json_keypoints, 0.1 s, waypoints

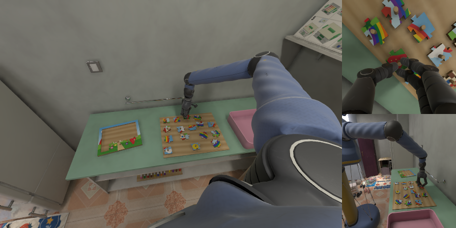R 760 -580 64, 1 0 -100, -41 91 0, 0, tips 0 -13 176, 15 12 178, -15 4 175. Base. Head -31 45. Camera 127 -52 903, 60 -36 -71, -51 -86 0
{"arm": {"points": [758.5, -580.1, 184.2, 763.8, -589.2, 64.2, 755.6, -570.9, 64.1], "thumb": [0.0, -13.2, 175.6], "index": [15.2, 11.9, 178.1], "middle": [-15.2, 3.8, 175.2]}, "base": [0.0, 0.0, 0.000], "head": [-0.537, 0.786]}

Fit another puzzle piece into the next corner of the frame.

{"arm": {"points": [767.9, -504.4, 198.9, 772.7, -513.6, 79.0, 764.5, -495.4, 78.9], "thumb": [0.0, -6.3, 172.6], "index": [15.2, 3.0, 174.7], "middle": [-15.2, 4.3, 175.0]}, "base": [0.1, -0.2, -0.001], "head": [-0.527, 0.786]}
